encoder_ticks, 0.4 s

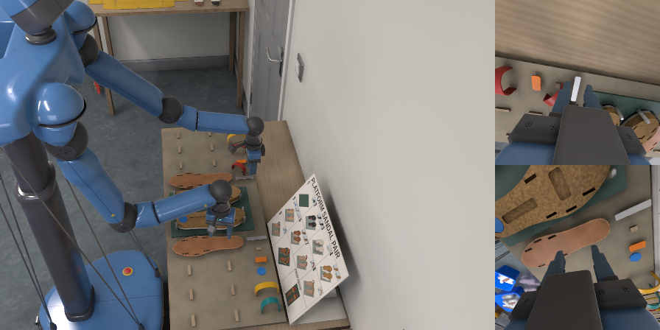R joints -6 10 95 1 -105 -69, 493 -169 93, 0 1 -100, 97 -25 -1, 52. L joints -6 41 42 0 -83 6, 655 158 73, 0 0 -100, 1 -100 0, 29. Torso joints 776. Base. Camera 378 -1263 1526, 13 70 -70, 99 -14 4
1978,2163,3131,2055,850,1258,52,1983,2516,2528,2049,1101,2117,29,776,0,0,2048

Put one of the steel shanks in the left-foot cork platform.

2093,2327,2854,2049,965,1263,52,1983,2515,2528,2049,1101,2117,29,776,0,0,2048
